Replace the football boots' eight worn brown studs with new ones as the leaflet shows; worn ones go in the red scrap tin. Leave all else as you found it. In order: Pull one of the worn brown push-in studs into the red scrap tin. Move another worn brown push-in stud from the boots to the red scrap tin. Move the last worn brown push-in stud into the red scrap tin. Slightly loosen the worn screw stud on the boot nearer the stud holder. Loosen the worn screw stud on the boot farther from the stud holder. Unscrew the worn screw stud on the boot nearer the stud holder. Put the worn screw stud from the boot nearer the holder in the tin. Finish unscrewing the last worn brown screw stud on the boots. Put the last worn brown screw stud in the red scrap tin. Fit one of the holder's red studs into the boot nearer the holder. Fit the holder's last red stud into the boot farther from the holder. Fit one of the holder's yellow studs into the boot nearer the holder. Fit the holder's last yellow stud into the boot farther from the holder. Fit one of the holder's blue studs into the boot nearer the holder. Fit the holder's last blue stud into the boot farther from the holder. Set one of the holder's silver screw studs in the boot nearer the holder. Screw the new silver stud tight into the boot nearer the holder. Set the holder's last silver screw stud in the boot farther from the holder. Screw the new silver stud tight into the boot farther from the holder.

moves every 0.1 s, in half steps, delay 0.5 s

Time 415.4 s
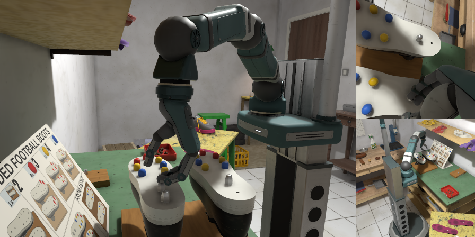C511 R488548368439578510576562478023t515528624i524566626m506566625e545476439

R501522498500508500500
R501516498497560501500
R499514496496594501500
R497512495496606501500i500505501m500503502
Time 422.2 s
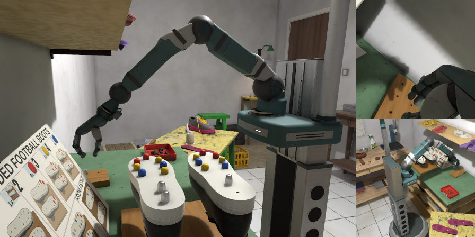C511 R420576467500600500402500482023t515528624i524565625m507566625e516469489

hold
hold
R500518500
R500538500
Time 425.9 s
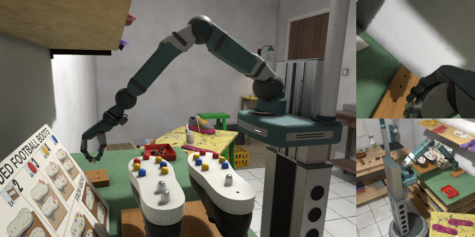C511 R427578467499600500402499481008t515536624i524560625m506557625e517468489

R578450430500482500500
R579452428501482498500t500509497i499494498
R579454428501482498500
R580456426499480497500
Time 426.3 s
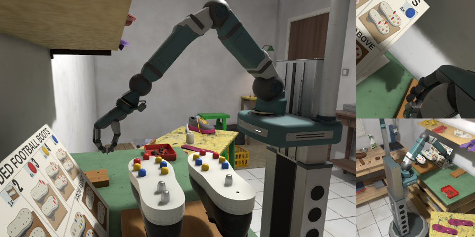C511 R442565455500600500404500471008t515536624i524560625m506557625e530455486

R582460425500480500500
R584462426500478500500
R582464425501478498500
R582466425501478498500
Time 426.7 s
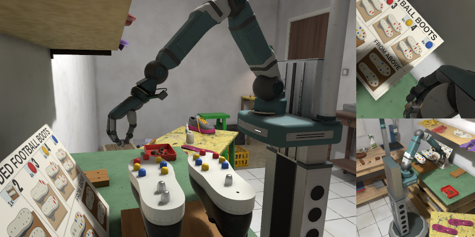C511 R458555441500600500409500459008t515536624i524560625m506557625e542446484

R585470424498478499500
R587474422498476499500
R588480421501476498500
R584482417501476498500
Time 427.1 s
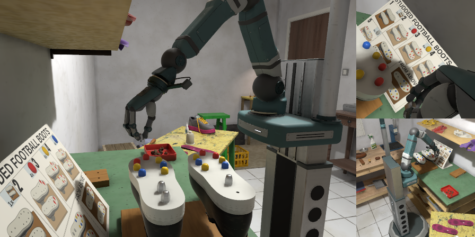C511 R474547427499600500416499446008t515536624i524559625m506557625e554441483

R585488416500476500500
R583492417498476499500
R581498414498476499500
R578504411500476500500
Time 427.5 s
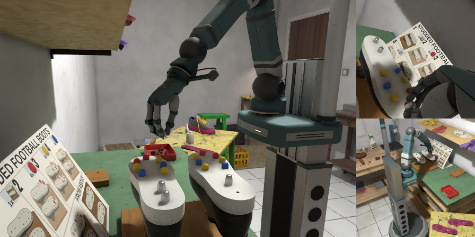C511 R491541412499600500426500433008t515536624i524559625m506557625e563438483

R575510406501478498500
R569514406500480500500
R556518415498482499500
R544518426498486499500
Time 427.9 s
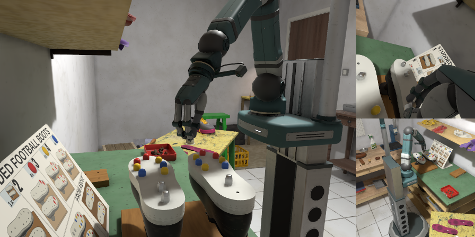C511 R507539395500600500439500421008t515536624i524559625m506557625e567438479

R531516442498490499500
R521514458498494499500
R513508477
hold
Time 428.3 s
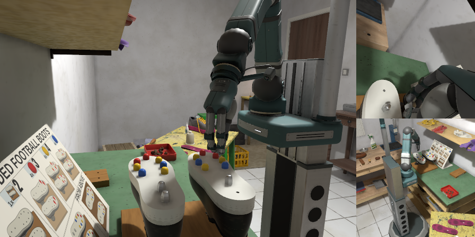C511 R521541377500600501452500412008t515536624i524559625m506557625e567441471

hold
hold
R499518502
R499536504
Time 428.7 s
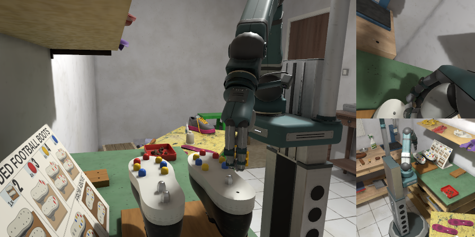C511 R526544366500600500458500409008t515536624i524559625m506557625e566445462

R499542502
R500536500
R499526502
R499518502
R499514502
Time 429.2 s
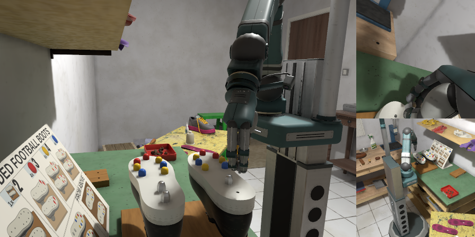C511 R527545366500600500458500409008t515536624i524559625m506557625e566445461

R500512500
Rt500508498i499494498m500497499
hold
hold
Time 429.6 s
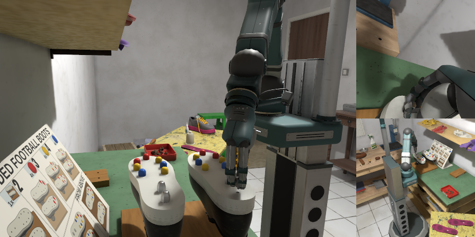C511 R527552366500600500458500409008t515536624i524559625m506557625e565448458

hold
Rt500507498i499496499m500498499
Rt500503500i500499500m500499500
R500500500t500499500i500501500m500501500
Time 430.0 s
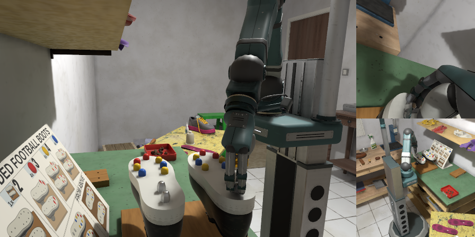C511 R526555366500600500458500409008t515535624i524559625m506557625e564448457

Rt500497500i500503500m500503500
Rt500495500i500505500m500506500
Rt500494499i500507500m500509500
Ri500504500m500507500
Rt501498500m500503500
R500498500
R500490500
R500480500
